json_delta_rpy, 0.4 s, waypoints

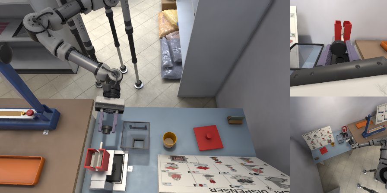R 767 -359 928, 77 -64 -8, -60 -76 26, 38. Base. Camera 1046 -357 1525, -43 28 -86, 61 79 -5

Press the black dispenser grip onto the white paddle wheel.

{"arm": {"position": {"x": -3.0, "y": -14.9, "z": -8.0}, "rotation": {"roll": -2.9, "pitch": -3.0, "yaw": 0.0}, "grip": 0.00}}
